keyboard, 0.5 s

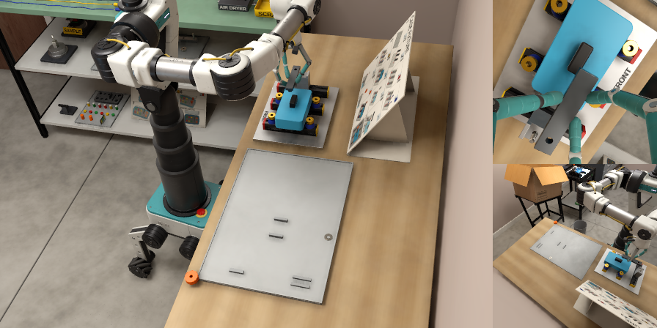R 25 1230 1532, 0 100 0, -96 1 27, 29, tips 0 -22 199, 18 10 199, -17 11 199. Base. Camera 1375, -7 72 69, 100 9 0

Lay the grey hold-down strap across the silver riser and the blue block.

> d2 w20 x15
